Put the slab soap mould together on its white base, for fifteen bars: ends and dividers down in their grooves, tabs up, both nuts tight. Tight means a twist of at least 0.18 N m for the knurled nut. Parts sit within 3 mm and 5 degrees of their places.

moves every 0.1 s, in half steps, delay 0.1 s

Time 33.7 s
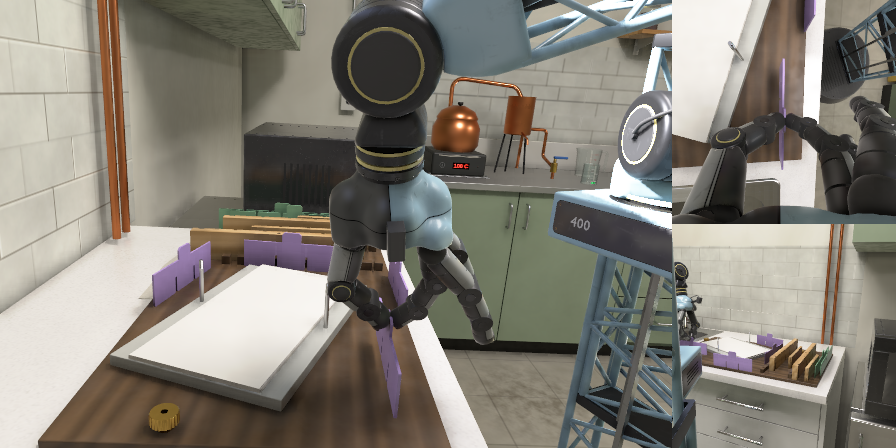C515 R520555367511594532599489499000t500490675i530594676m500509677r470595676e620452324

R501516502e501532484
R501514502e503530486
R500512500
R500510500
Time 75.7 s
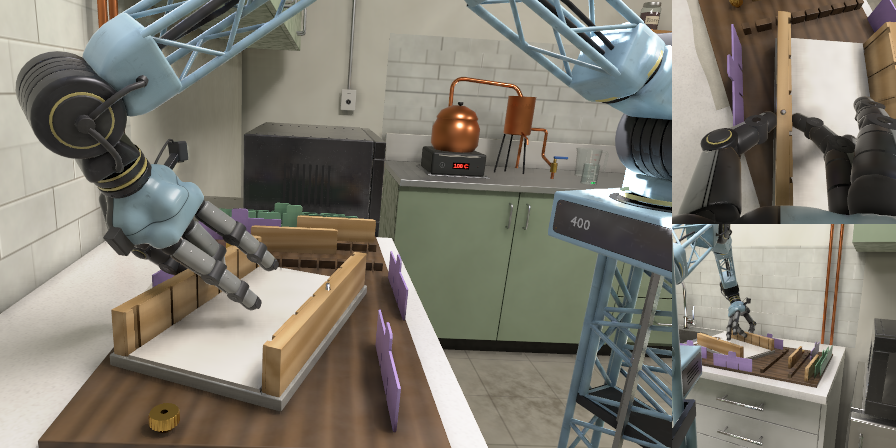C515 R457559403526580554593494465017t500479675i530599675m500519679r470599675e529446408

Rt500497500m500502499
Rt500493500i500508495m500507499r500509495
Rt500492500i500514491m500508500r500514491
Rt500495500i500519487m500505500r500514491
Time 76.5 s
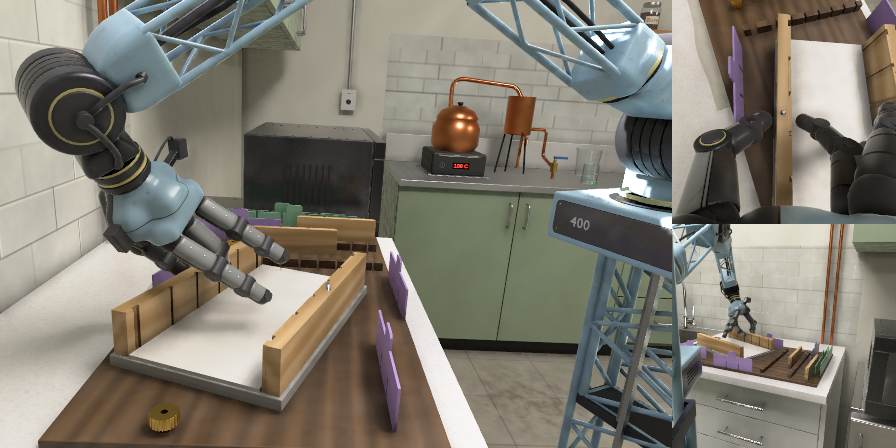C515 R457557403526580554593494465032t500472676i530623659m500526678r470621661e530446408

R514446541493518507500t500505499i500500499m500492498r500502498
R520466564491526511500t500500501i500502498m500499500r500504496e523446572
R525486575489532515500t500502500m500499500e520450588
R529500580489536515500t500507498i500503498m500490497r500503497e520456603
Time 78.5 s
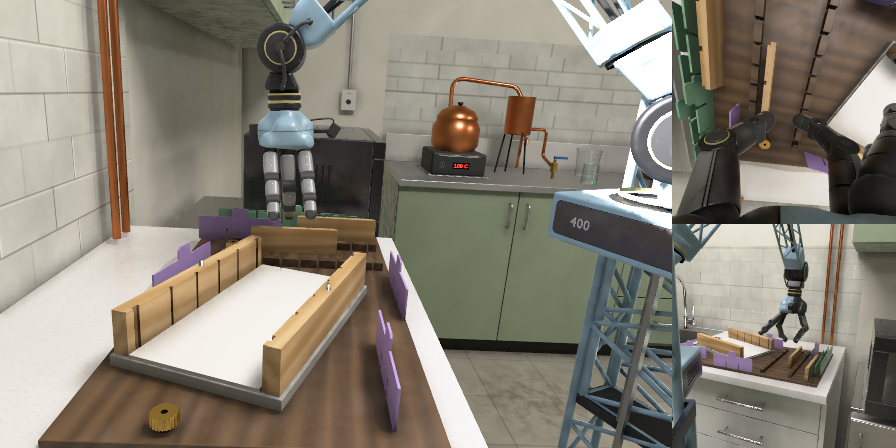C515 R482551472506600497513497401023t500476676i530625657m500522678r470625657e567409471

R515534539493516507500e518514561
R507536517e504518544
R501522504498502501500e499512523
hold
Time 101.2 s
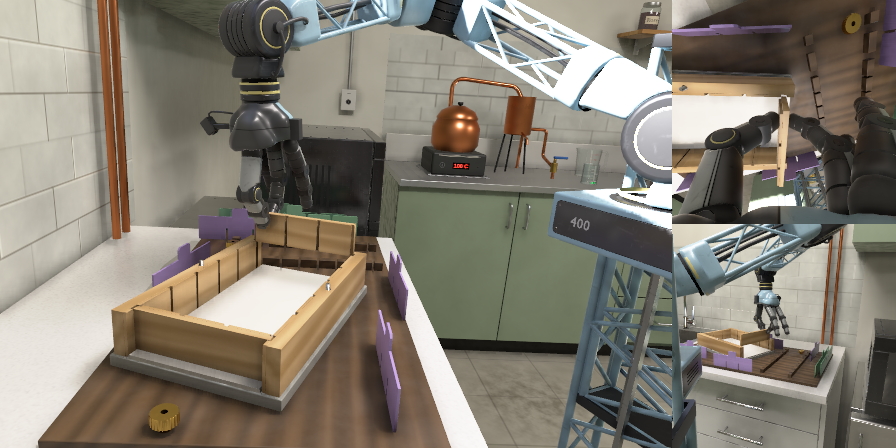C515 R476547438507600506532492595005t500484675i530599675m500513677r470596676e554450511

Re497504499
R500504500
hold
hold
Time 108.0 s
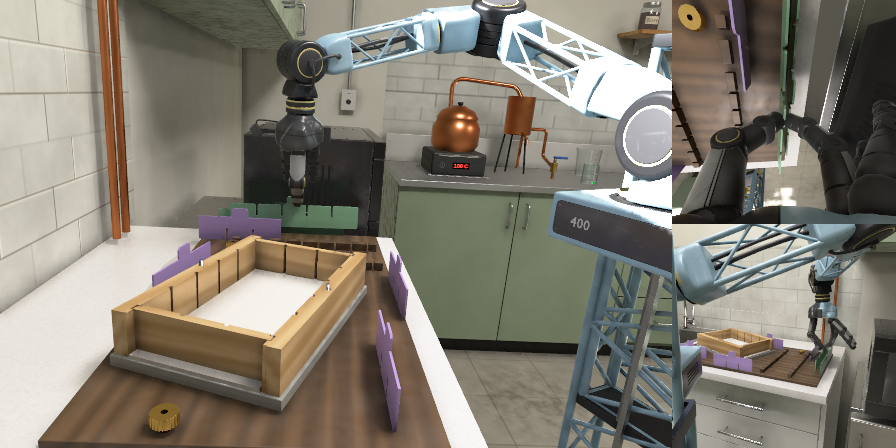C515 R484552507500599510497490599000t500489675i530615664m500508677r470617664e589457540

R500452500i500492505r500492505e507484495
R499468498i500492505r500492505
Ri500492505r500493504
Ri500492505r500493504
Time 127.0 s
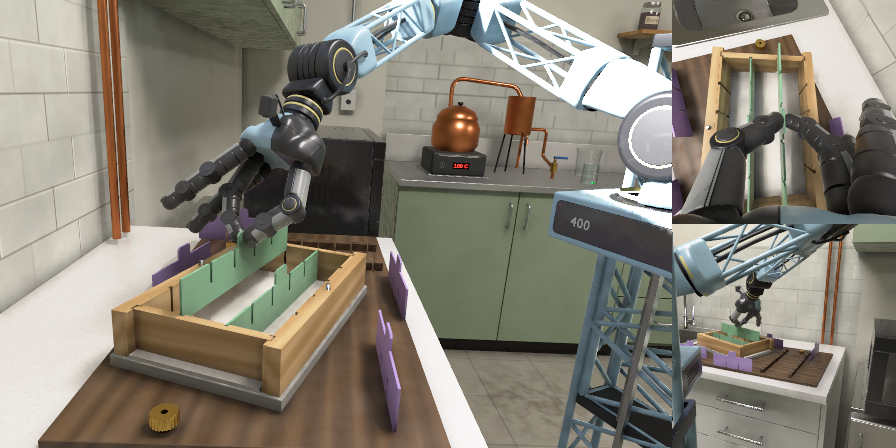C515 R475544403469578445408491539000t500489675i530608671m500508677r470597676e567449523

R500546500e484512494
R499542503e485514496
R501532502e489508495
R500524500e491504494
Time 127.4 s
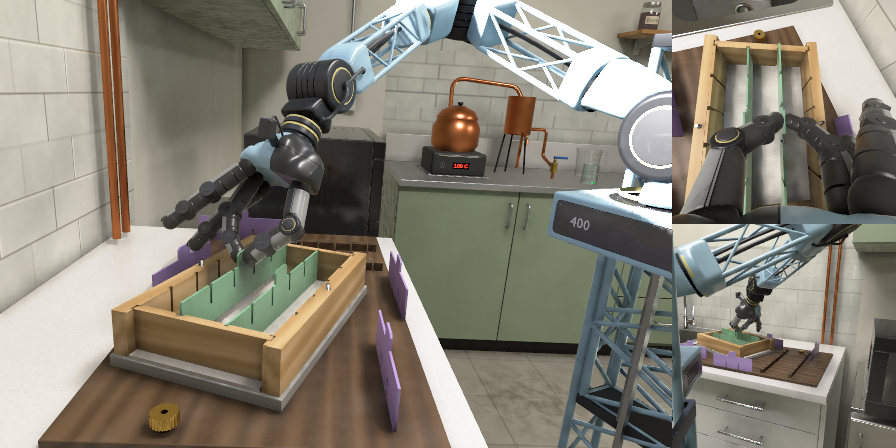C515 R474552403469578445408491539000t500489675i530608671m500508677r470597676e564451522

Re495502496
R500504500
hold
R500502500
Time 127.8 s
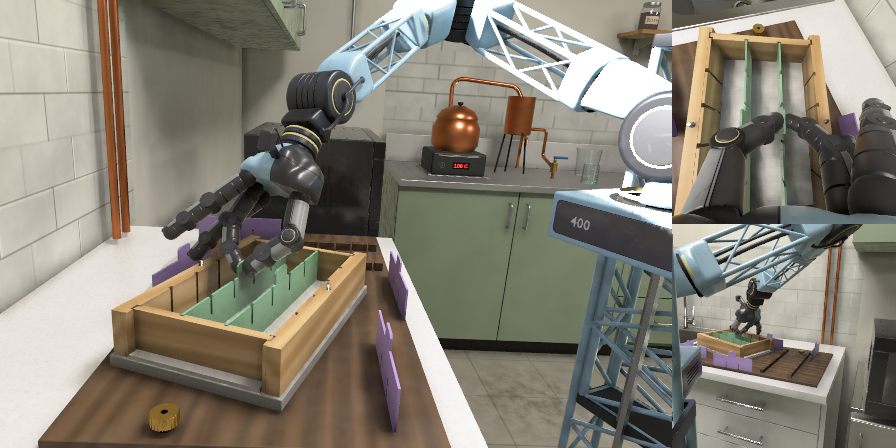C515 R475555403469578445408491539000t500489675i530608671m500508677r470597676e563452521

hold
Rt500511495m500482491
Rt500501500m500499500
Rt500499500m500501500
hold
Rt500499499
Rt500499500m500500499
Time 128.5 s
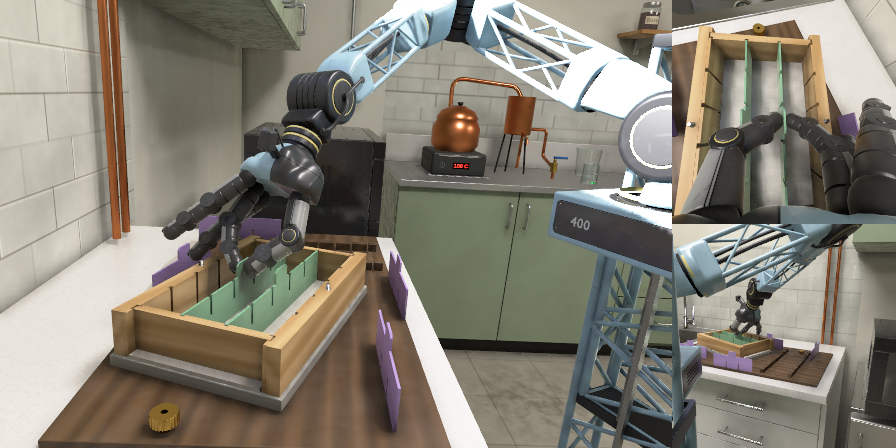C515 R475555403469578445408491539000t500487675i530608671m500511678r470597676e563452521

Rt500495500i500501499m500504500r500502499
Rt500492501i500509494m500507500r500514492
Ri500509493r500517490
Rt500497501i500511492r500516490
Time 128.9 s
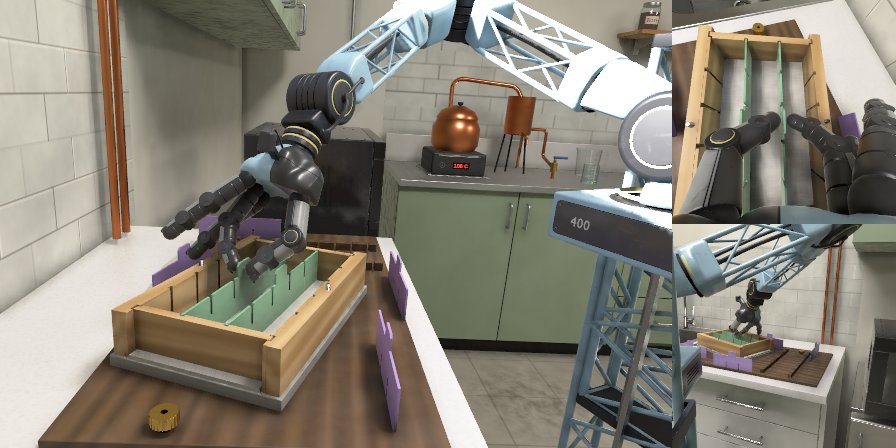C515 R474555403469578445408491539010t500482675i530612667m500515678r470605672e563452521

R500488500i500510492r500512491
R500470500i500508493r500509493
R497452514500504500500e526478506
R493444536500514500500i500502498r500505496
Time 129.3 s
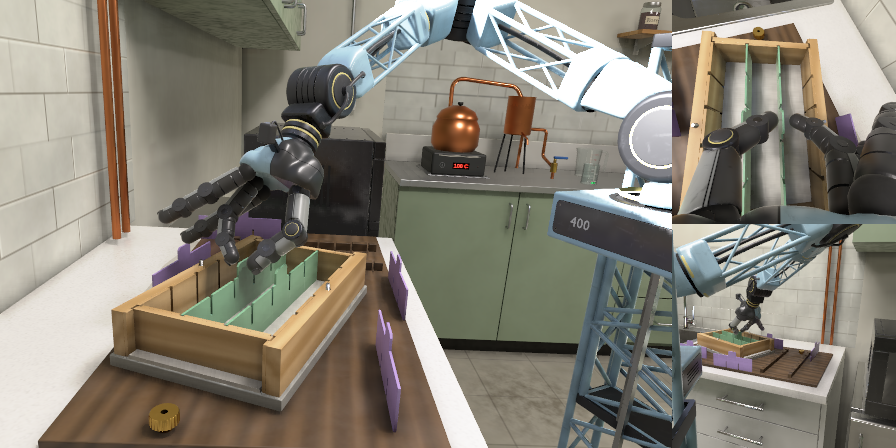C515 R474551403469578446409491539014t500480676i530622659m500518678r470619662e564451522

R488456564500524500500i500505496r500505496
R484478586499532498500
R481498599499538498500i500503497e553428482
R480506601500540500500r500502498e549414461
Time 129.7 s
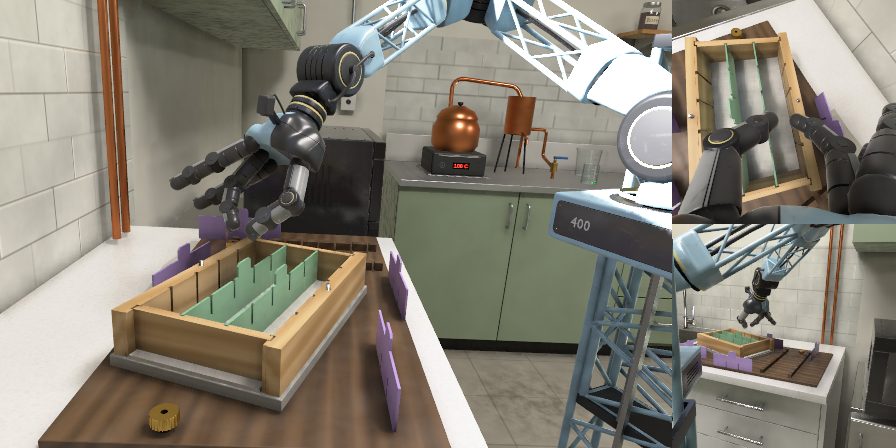C515 R472544417460578452417491555014t500480676i530625657m500518678r470623659e574441522

R482504600500540500500e541410447
R483504602500540500500e533414436
R480504604500540500500r500503497e523412421
R480506601500540500500e510414405
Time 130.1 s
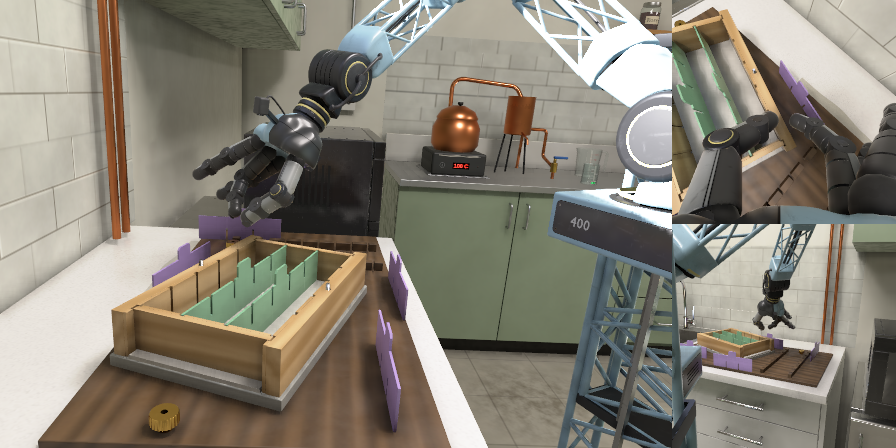C515 R467545438448578464435492576014t500480676i530625657m500518678r470623659e582425514

R480504601500542500500e500418391
R480504604502542499500
R480502601503540501500
R479502602503540501500
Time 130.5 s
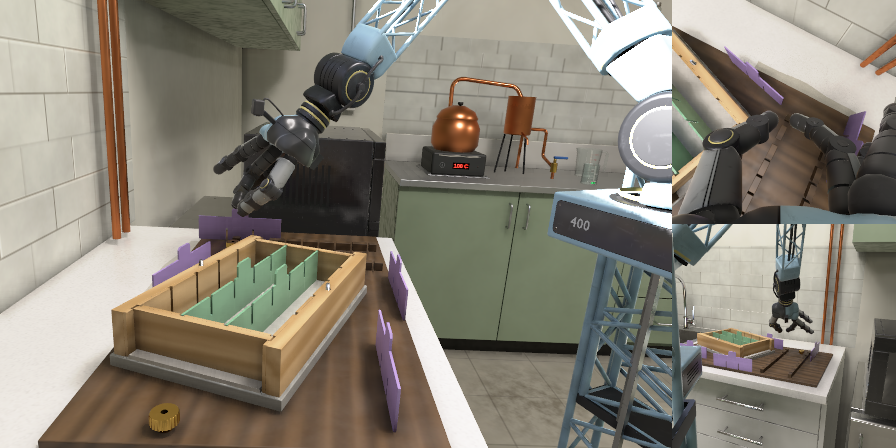C515 R463547459441578479459493591014t500480676i530625657m500518678r470622659e583412497

R479500602501542502500e470466397
R478502605502542499500e467480414
R479504600503540501500e461490423
R480510590503536501500e455498432
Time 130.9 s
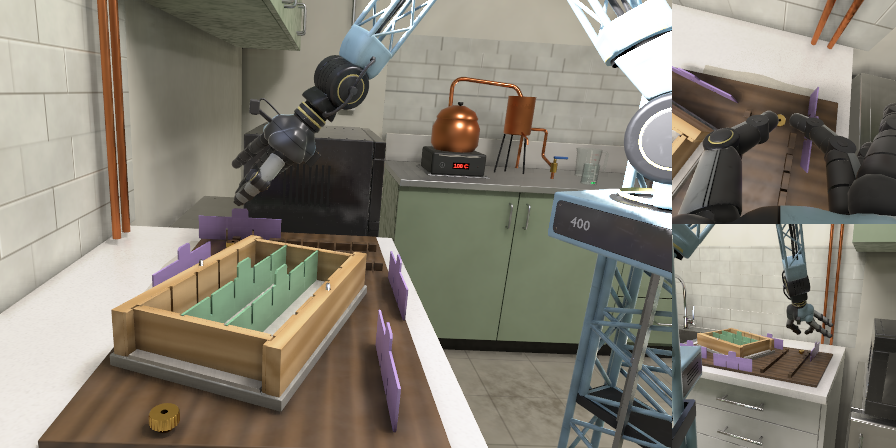C515 R459547482437577497488494599014t500480676i530625657m500518678r470622659e576405477

R486522571503530501500e451506439
R491534543502518499500e449514450
R495536518502510499500e458516461
Re475510474
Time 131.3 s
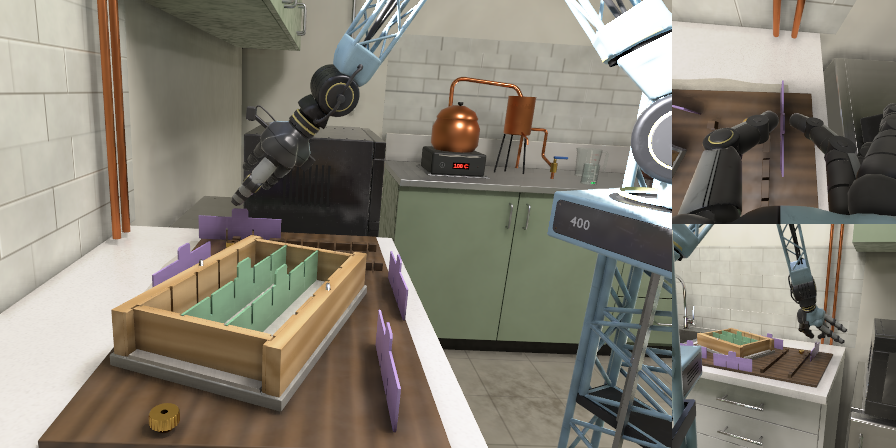C515 R456553493437577506503494600014t500480676i530625657m500518678r470622659e568407470

R500506500
hold
hold
hold
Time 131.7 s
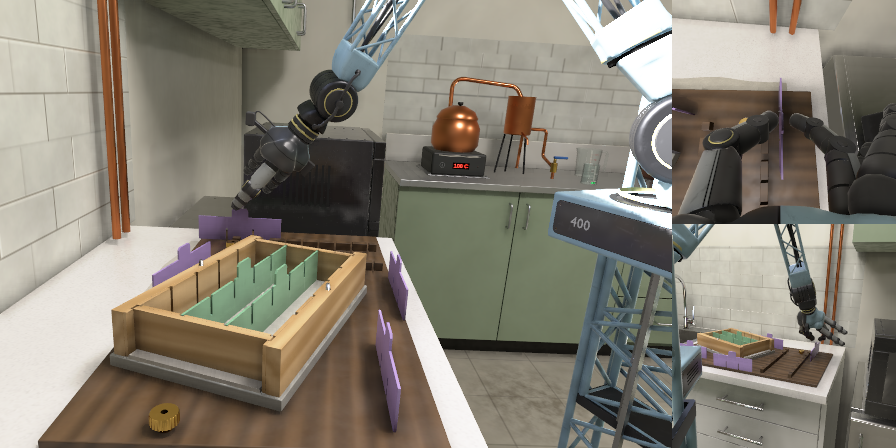C515 R456553493437577508503493600014t500480676i530625657m500518678r470622659e567408469

hold
R502512499501500502500
R502524499
R501530497
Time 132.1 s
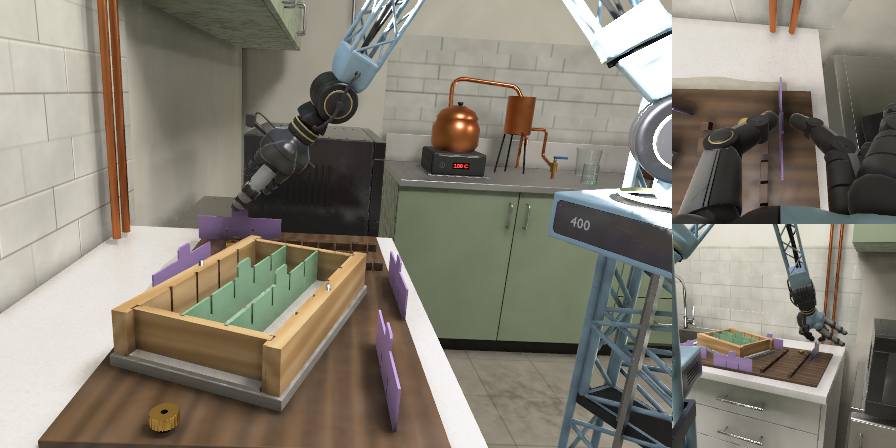C515 R457555493436577508503493600014t500480676i530625657m500518678r470622659e566408467

R500526500
hold
R502506499
hold
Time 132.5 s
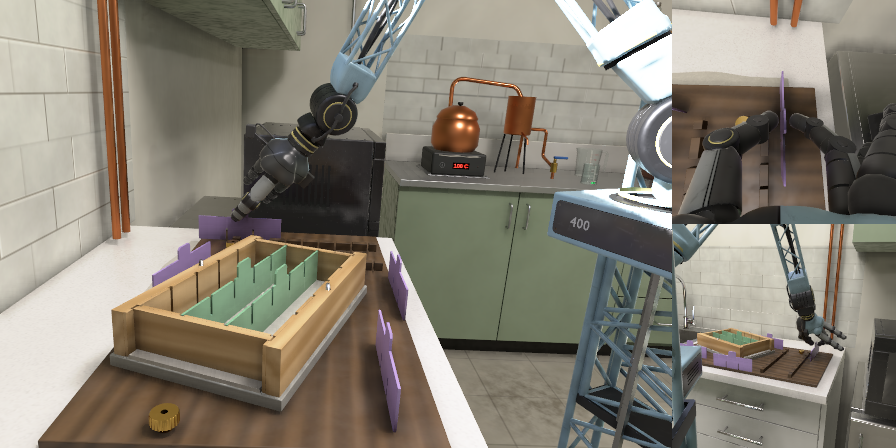C515 R456559492436577508503493600014t500480676i530625657m500518678r470622659e562410466

Rt500502500m500499500r500502498
Rt500505500m500496500
Rt500505500
Rt500505500m500496500
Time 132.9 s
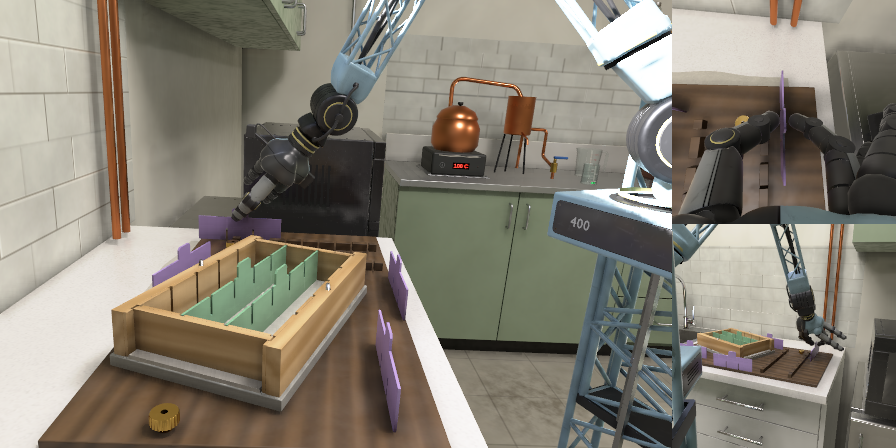C515 R457559492436577508503493600010t500483676i530625657m500516678r470622660e562410465

Rt500505500m500496500
Rt500505500m500496500
Rt500505500m500496500
Rt500501500m500499500
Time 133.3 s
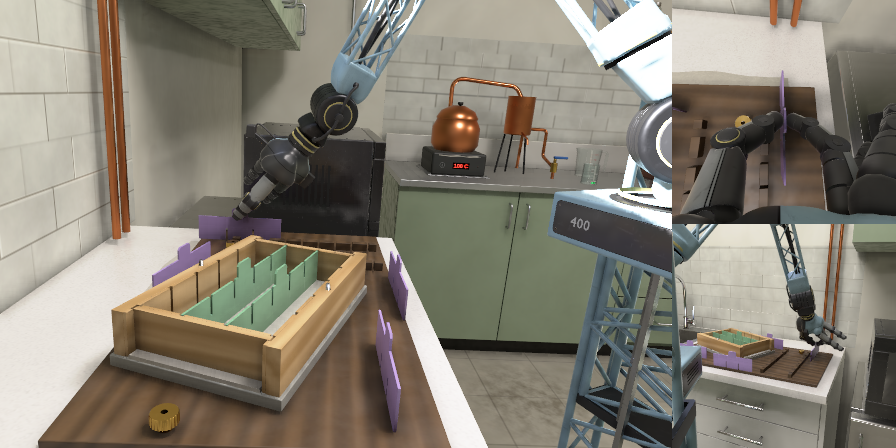C515 R457559492436577508503493600001t500488676i530625657m500512678r470621660e562410465

Rt500508496i500496503m500486494r500501499
Rt500517491i500493506m500473486r500498502
Rt500523487i500493506m500465479r500494505
R500492500i500492506r500492506
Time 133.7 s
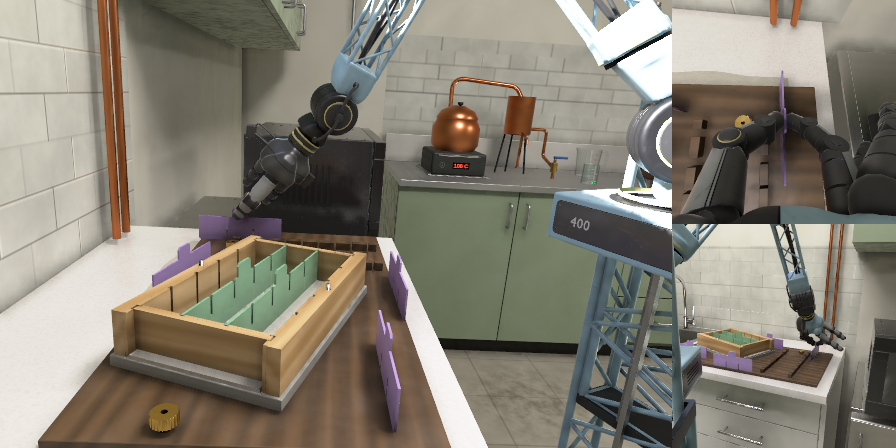C515 R457559492436577508503493600000t500490675i530620660m500510677r470619662e562410465

R500484500t500522488i500492506m500466480r500492506
R500474500i500492506r500494505
R499466498i500492505r500494504
R499454498i500492505r500496503
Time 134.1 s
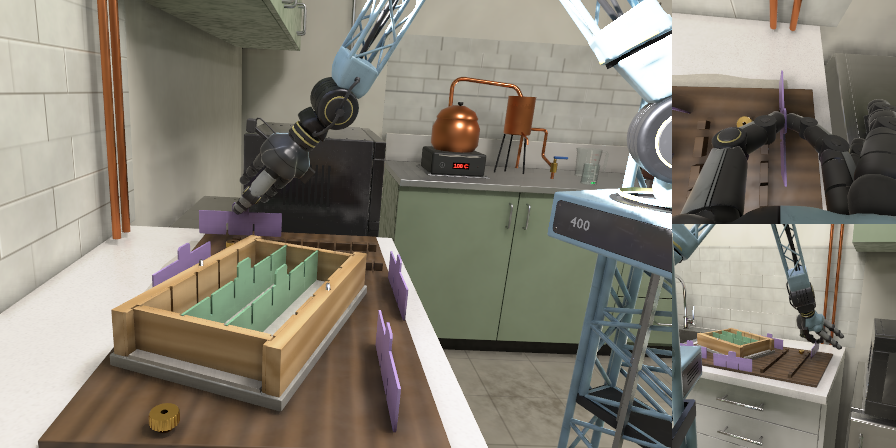C515 R457556492436577508504492600000t500490675i530611668m500510677r470611668e564409466

R500444500i500492505r500498501
R501446502i500492505
R500458500i500492504
R499478498500500500500
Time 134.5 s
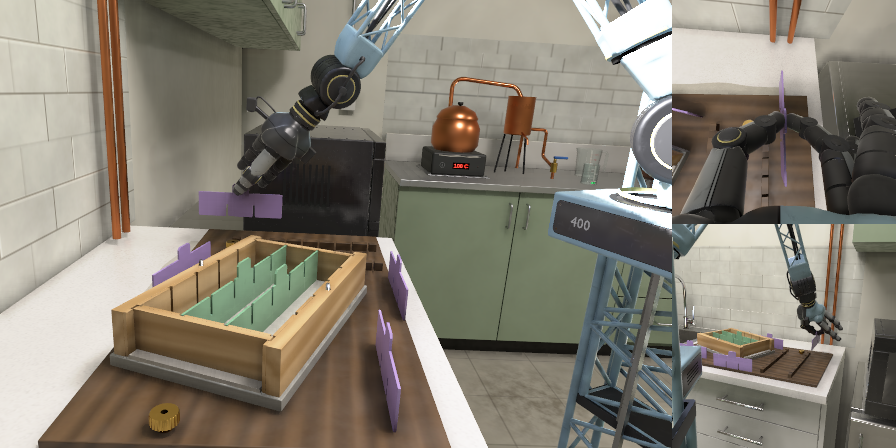C515 R457545492436577508504492600000t500490675i530601674m500510677r470604673e572404468

hold
Ri500497501
hold
hold
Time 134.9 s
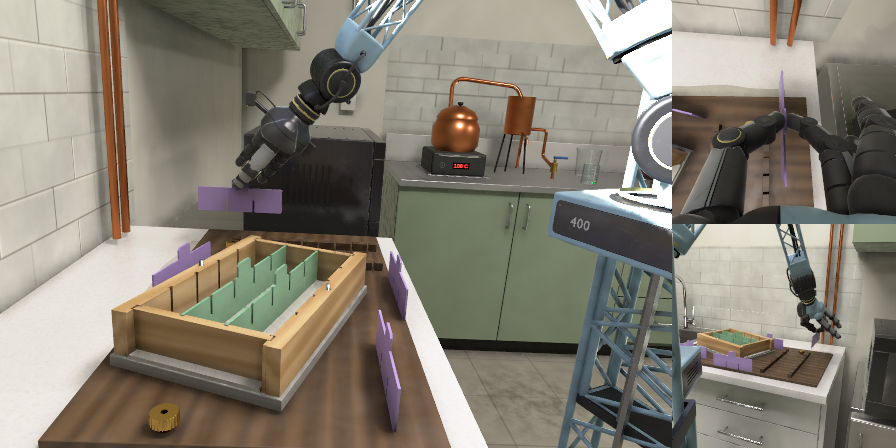C515 R457544492436577508504492600000t500490675i530596676m500510677r470603673e574403469

R503480493
R507462485500502500500
R513462474500504500500
R517482461502504499500e510480447
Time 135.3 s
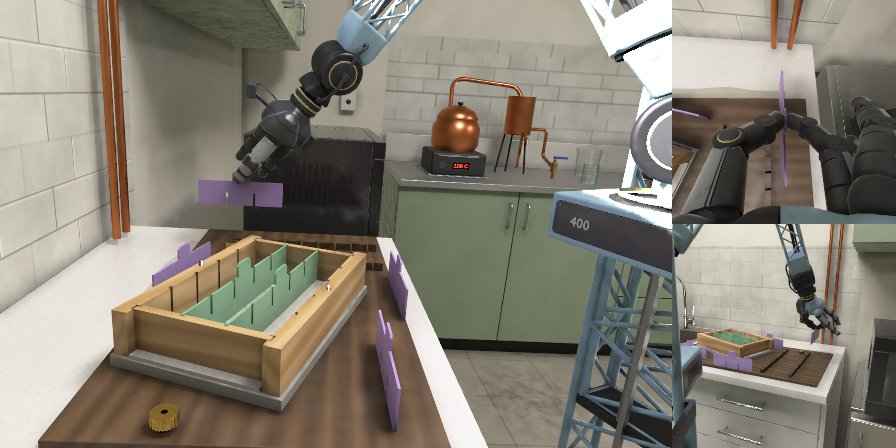C515 R457539491436576509505492600000t500490675i530595676m500510677r470603673e577401468

R516494453502506499500e501482431
R517494454500506500500e501484428
R521494456500506500500e503486430
R519496460502506499500e501490431
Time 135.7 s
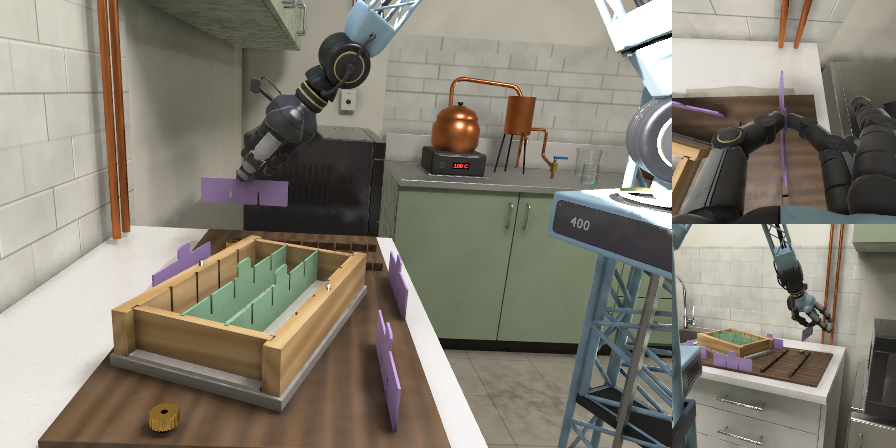C515 R461537482437577511508492599000t500490675i530595676m500510677r470603673e578398456

R516498460502506499500e502492433
R516500460502506499500e502494436
R518500459500506500500e503494437
R518500459500506500500e505494438
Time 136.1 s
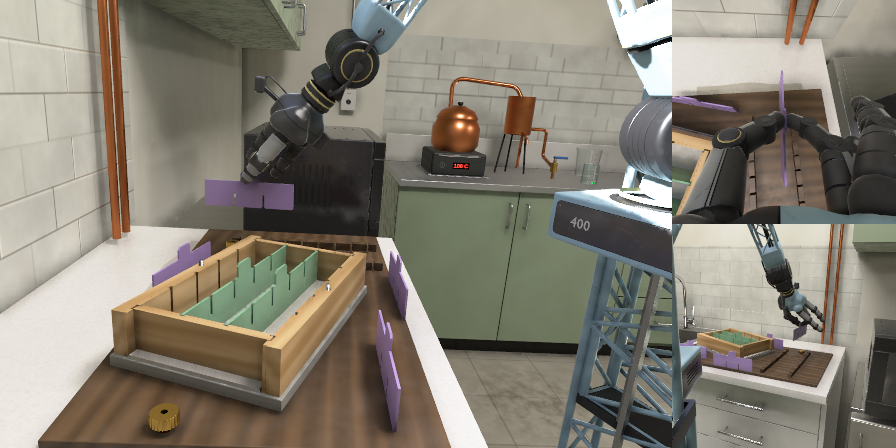C515 R465537474437577514512492599000t500490675i530595676m500510677r470603674e579396443

R518498459502506499500e507496439
R519500460502506499500
R516500460500506500500
R517500461500506500500
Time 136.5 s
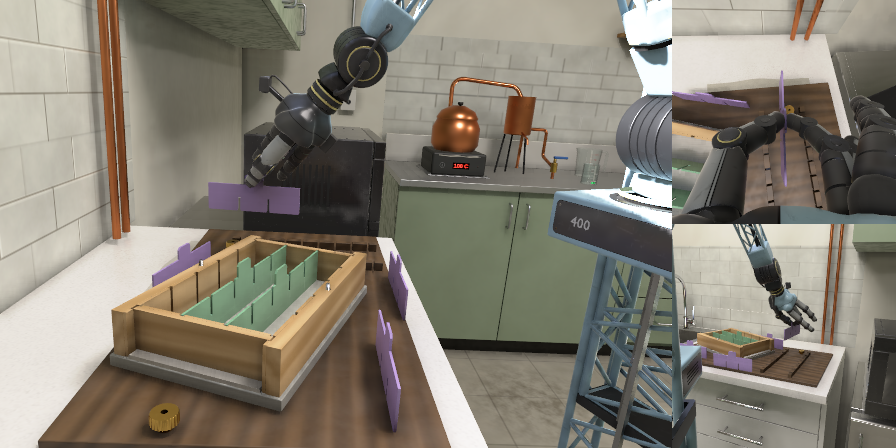C515 R468537466438577517516492598000t500490675i530595676m500510677r470603674e581395432

R515500463503506501500
R515500463503506501500
R516500460502506499500
R517500461500506500500
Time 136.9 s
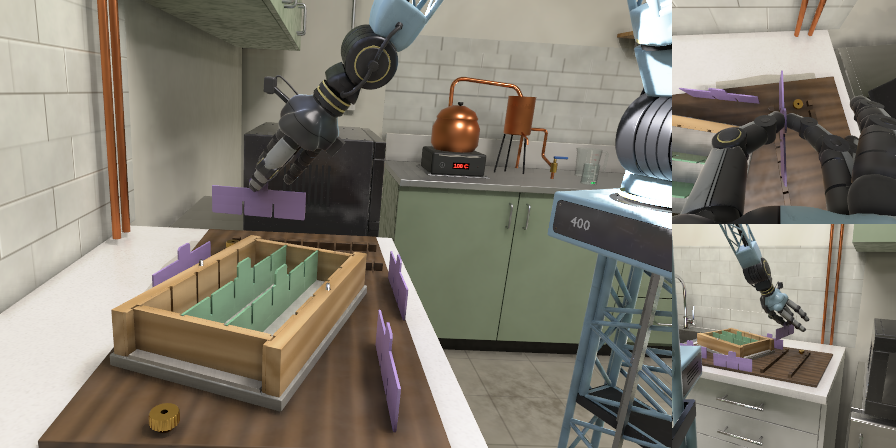C515 R471537458439576520520491598000t500490675i530595676m500510677r470603674e582395420

R515500463500506500500
R515500463
R518500459502506499500
R521500456502506499500
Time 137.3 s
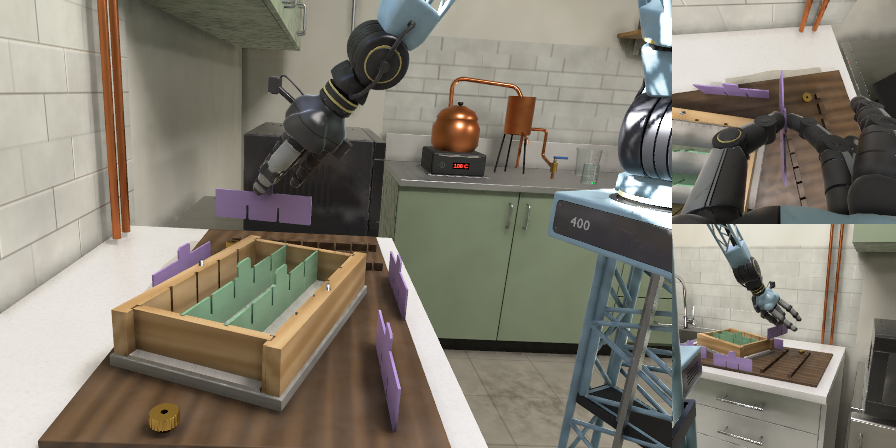C515 R474537450439577521523491597000t500490675i530595676m500510677r470603674e586396409

R519500450502506499500
R519500453501506502500
R520500452501508502500
R523500445500508500500
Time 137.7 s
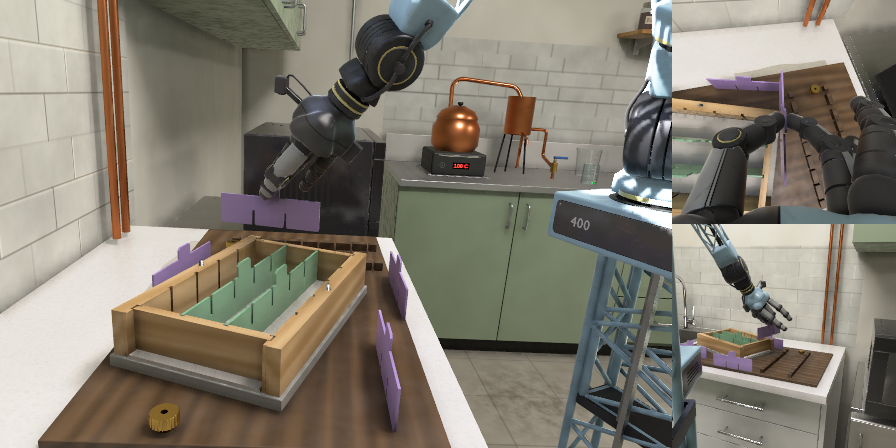C515 R479537441440576524527491596000t500490675i530595676m500510677r470603674e590397396

R524500440502508499500
R525500438502510499500
R529500429502510499500
R530502428501510502500
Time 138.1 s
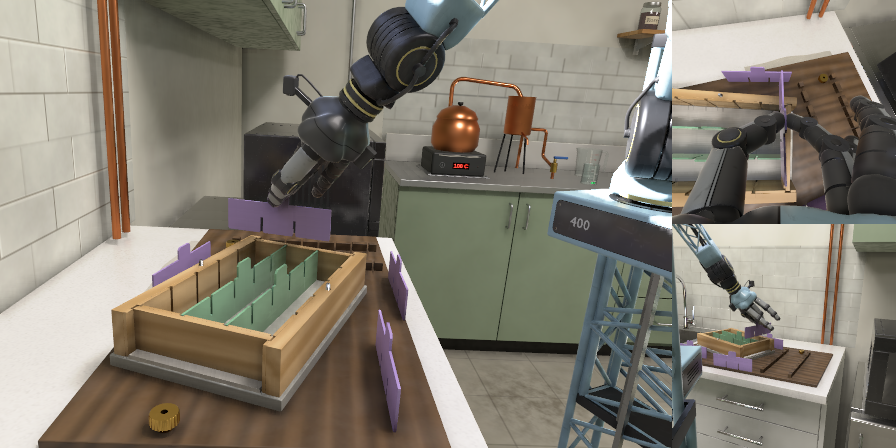C515 R484537429442577528533490594000t500490675i530595676m500510677r470603674e598400382

R525508441501508502500
R516512460500506500500e520516466
Re506506491
R501502497
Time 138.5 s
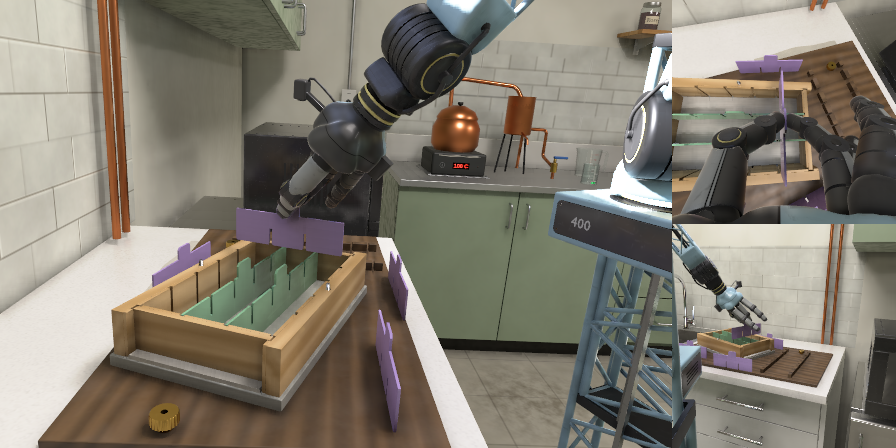C515 R488538418444576532538490592000t500490675i530595676m500510677r470603674e606405371

hold
hold
R499508498
R501516497
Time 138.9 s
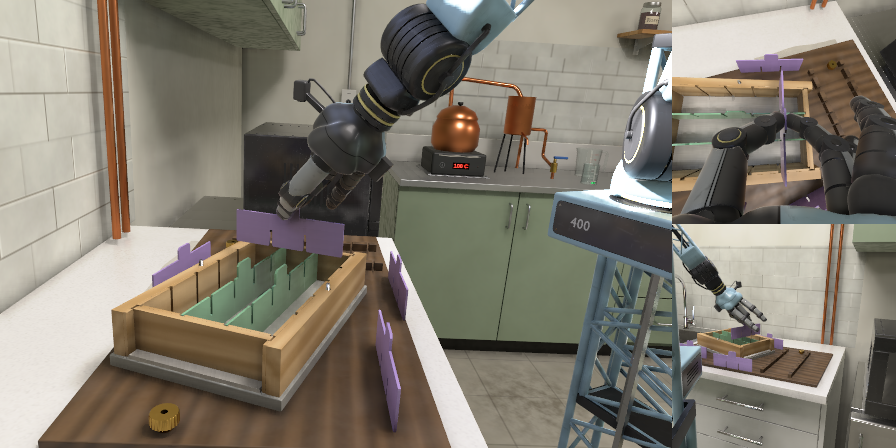C515 R488538418444576531538490592000t500490675i530595676m500510677r470603674e606405371

R501518497
R501514497m500465479
R500512500
R500512500
